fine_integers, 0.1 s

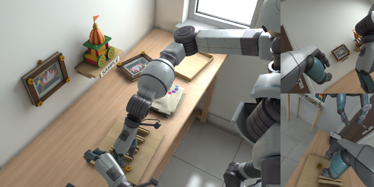R 510 324 88, -1 -1 -100, 17 99 -1, 38, tips 22 29 153, 33 87 154, 9 87 155. L 533 472 247, 75 -15 -64, -63 13 -77, 24, tips 21 -35 153, 30 -80 155, 6 -80 155. Base. Camera 115 820 1112, 38 -60 -71, -85 -53 -1
50950,32443,8814,-2634,-31246,176,3769,2160,2903,15312,3340,8716,15431,899,8707,15482,53349,47236,24709,-15441,18946,-8847,2448,2136,-3526,15331,3019,-7991,15452,622,-8037,15471,0,0,0

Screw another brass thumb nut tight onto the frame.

50585,33629,7514,-2777,-31304,94,3815,2176,2892,15311,3338,8665,15481,901,8699,15486,53361,47179,24727,-15433,18949,-8854,2435,2128,-3495,15333,3017,-7991,15450,624,-8047,15477,-3,-3,0
